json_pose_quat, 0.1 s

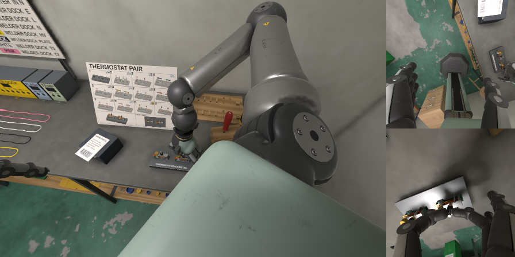R 317 -277 60, 3 5 -100, -98 -21 -4, 7, tips 0 -14 129, 23 78 145, 0 10 131, -23 77 145. L 398 102 361, 0 0 -100, 0 -100 0, 126, tips 0 76 145, 23 -74 147, 0 -74 147, -23 -74 147. Base. Head -52 52. Camera 100 -61 638, 38 -48 -79, -79 -62 0
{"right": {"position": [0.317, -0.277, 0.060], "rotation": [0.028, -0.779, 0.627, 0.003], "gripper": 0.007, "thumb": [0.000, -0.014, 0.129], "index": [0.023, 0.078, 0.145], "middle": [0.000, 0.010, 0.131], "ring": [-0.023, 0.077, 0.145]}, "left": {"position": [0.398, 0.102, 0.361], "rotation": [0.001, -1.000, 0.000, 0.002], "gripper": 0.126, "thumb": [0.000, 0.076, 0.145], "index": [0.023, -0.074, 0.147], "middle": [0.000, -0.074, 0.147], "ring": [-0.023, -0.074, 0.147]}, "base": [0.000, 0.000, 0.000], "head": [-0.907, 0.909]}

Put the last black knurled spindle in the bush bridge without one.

{"right": {"rotation": [0.023, -0.779, 0.627, 0.002], "gripper": 0.000, "thumb": [0.000, -0.011, 0.127], "middle": [0.000, 0.005, 0.128]}, "left": {"rotation": [0.000, -1.000, 0.000, 0.001]}}
